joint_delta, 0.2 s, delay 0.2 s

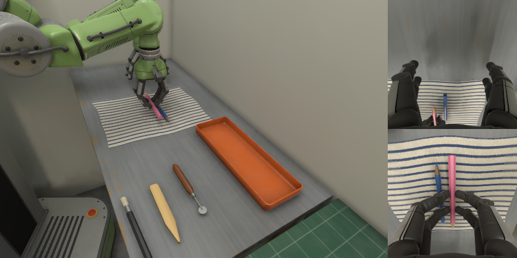R joints -45 9 55 34 138 122 -21, 437 157 49, 0 0 -100, -92 -40 0, 7, tips 18 -11 146, 18 12 146, -18 12 146, -18 -12 146. L joints 27 -17 49 83 115 154 -69, 405 361 59, 0 0 -100, 92 40 0, 126, tips 18 74 147, 18 -74 147, -18 -74 146, -18 74 146. Torso joints 712. Base. Camera 506 -496 448, 9 79 -61, 100 -6 7

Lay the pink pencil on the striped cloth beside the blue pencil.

R487508491501505497515493t500509496i500487494m500488495r500512495 L499499500501500500501500t500499500i500500500m500500500r500500501 B500500500
